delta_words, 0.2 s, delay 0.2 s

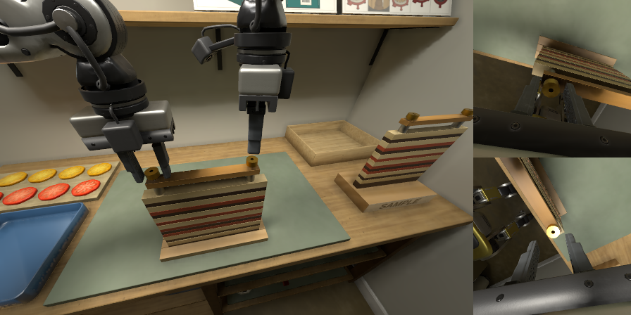R 32 149 246, 0 100 0, 11 0 99, 40. L -154 199 212, 0 100 0, 97 0 24, 36. Base. Head 0 38. Camera 502, 0 61 79, 100 0 0

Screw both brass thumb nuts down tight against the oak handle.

R right 0 L right 0 cw 3 close 36 B500500500
